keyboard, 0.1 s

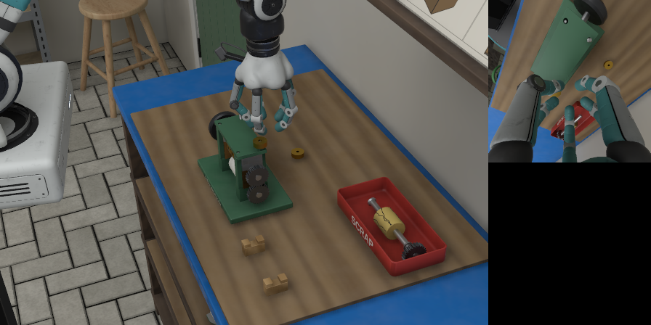R -5 809 1269, 0 100 0, 100 0 0, 39, tips 0 -27 146, 26 -9 147, 16 22 146, -17 23 147, -26 -8 147. Base. Camera 986, -3 58 81, 100 6 0

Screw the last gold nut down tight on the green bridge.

> d3 f2 w6 q11
